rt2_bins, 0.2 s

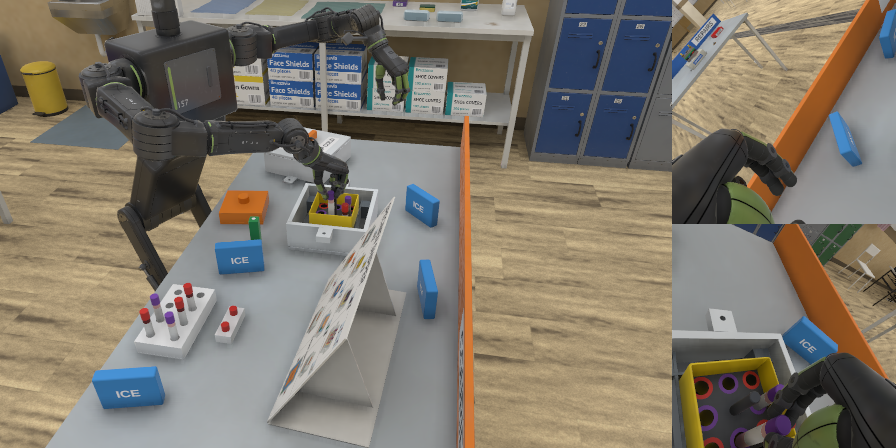R 511 72 145, 3 0 -100, 29 96 1, 10, tips 16 34 124, 24 60 126, 6 59 125, -10 43 56, -22 42 51. L 468 390 296, 0 0 -100, -100 0 0, 30, tips 15 -24 125, 23 -69 126, 6 -69 125, -10 -40 66, -22 -39 59. Base. Camera 1288 -823 865, -53 63 -57, 77 64 -1

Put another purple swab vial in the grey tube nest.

0 128 128 127 128 128 128 255 127 126 129 128 129 129 128 129 129 128 128 128 128 128 128 128 128 128 128 128 128 174 128 128 128 128 128 128 128 128 128 128 128 128 128 128 128 128 128 128
